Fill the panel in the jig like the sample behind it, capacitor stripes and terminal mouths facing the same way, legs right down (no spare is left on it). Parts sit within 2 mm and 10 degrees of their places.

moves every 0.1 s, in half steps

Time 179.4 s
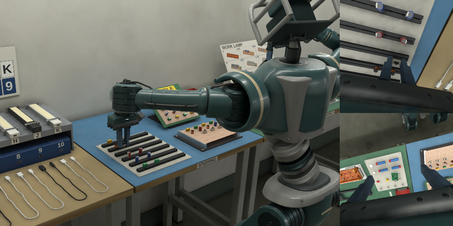C522 R619614672500600500424500435110e685593668 L464678602500600500424500435019e475604531

L557474529
L574488538e502486535
L585494543
L588498546
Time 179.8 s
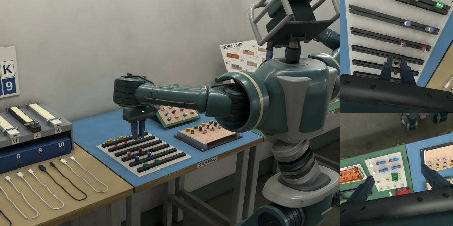C522 R619614672500600500424500435110e685593668 L480674610500600500424500435019e476602538

L587500544
L590502545
L590502545
L587500544
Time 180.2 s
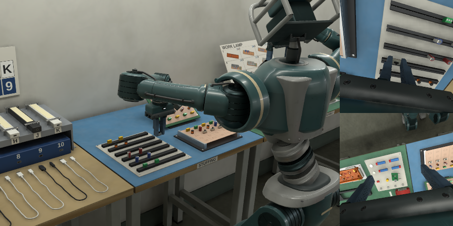C522 R619614672500600500424500435110e685593668 L499675621500600500424500435019e478602551

L587498544e524492570
L590500545
L590500545
L588504546
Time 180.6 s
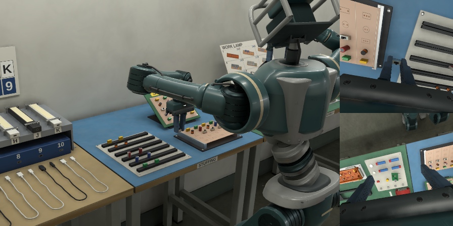C522 R619614672500600500424500435110e685593668 L519674631500600500424500435019e484601567

L585508543
L569514533
L548520524
L526524514
